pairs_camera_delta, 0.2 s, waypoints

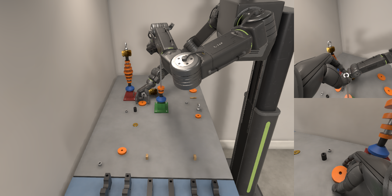R -29 25 1279, 0 99 -10, -100 1 8, 39, tips 12 4 105, 13 74 106, 6 36 62, -8 34 55, -18 33 50. L 64 -232 1069, 43 49 76, 72 32 -61, 5, tips 14 -25 104, 14 -47 105, 5 -38 53, -8 -35 47, -18 -35 43. Base. Camera 663, -4 -87 -49

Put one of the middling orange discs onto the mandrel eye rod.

R: position x=+0 y=+1 z=+0 rotation rx=+0.1 ry=+0.0 rz=+0.0 grip=+1 thumb thumb_x=+0 thumb_y=+0 thumb_z=+0 index index_x=+0 index_y=+3 index_z=+0 middle middle_x=+0 middle_y=+0 middle_z=+1 ring ring_x=+0 ring_y=+0 ring_z=+1 little little_x=+1 little_y=+0 little_z=+0 | L: position x=+0 y=+4 z=+2 grip=-5 thumb thumb_x=+2 thumb_y=-12 thumb_z=-3 index index_x=+2 index_y=+12 index_z=-4 middle middle_x=+0 middle_y=+0 middle_z=+0 ring ring_x=+0 ring_y=+1 ring_z=+1 little little_x=+0 little_y=+0 little_z=+0 | base forward=+0 left=+0 turn_left=+0.0
